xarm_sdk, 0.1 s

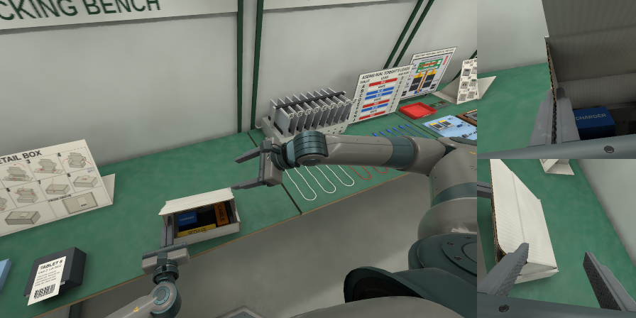R 520 -166 278, 49 54 -69, 86 -43 27, 85. L 525 100 109, 98 -7 -20, -7 -100 1, 2. Base. Camera 129 -29 773, 65 -23 -72, -34 -94 0
right.set_servo_cartesian([519.5, -165.7, 277.9, 158.4, -42.5, 78.3])
right.set_gripper_position(567)
left.set_servo_cartesian([525.1, 100.0, 109.3, 176.7, -78.7, -1.0])
left.set_gripper_position(14)
base.move(0.0, 0.0, 0.0)

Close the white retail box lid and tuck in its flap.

right.set_servo_cartesian([519.9, -108.4, 281.8, 162.8, -26.1, 80.3])
left.set_servo_cartesian([524.9, 99.7, 109.1, 175.4, -78.7, -0.1])
left.set_gripper_position(3)
base.move(-0.1, 0.1, 0.0)
